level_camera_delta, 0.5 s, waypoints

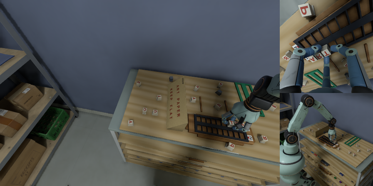R 437 572 273, 3 100 1, -30 0 96, 30, tips 0 -23 146, 18 11 146, -20 13 147. Base. Camera 1489, 0 78 62, 100 0 0

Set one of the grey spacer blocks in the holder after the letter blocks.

R468414545500480499501t500499500i502501500m500499500 B500500500
